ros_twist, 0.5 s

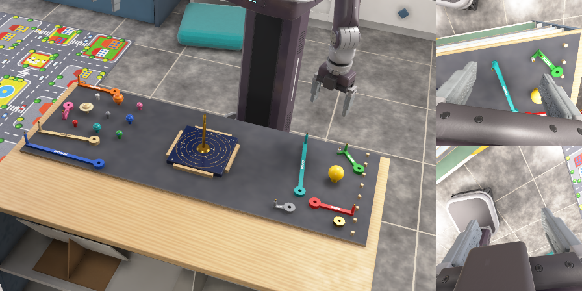R 349 -393 206, 0 0 -100, 0 -100 0, 94. L 280 467 162, 0 0 -100, 0 100 0, 94. Base. Camera 1541 982 1156, -61 -44 -67, -62 79 5

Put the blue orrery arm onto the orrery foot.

right_twist: {linear: {x: 0.009, y: -0.002, z: -0.004}, angular: {x: 0.00, y: 0.01, z: 0.00}}
right_gripper: {position: 0.094}
left_twist: {linear: {x: 0.009, y: -0.001, z: -0.003}, angular: {x: 0.00, y: 0.01, z: 0.00}}
left_gripper: {position: 0.094}
cmd_vel: {linear: {x: 0.205, y: 0.005}, angular: {z: 0.455}}
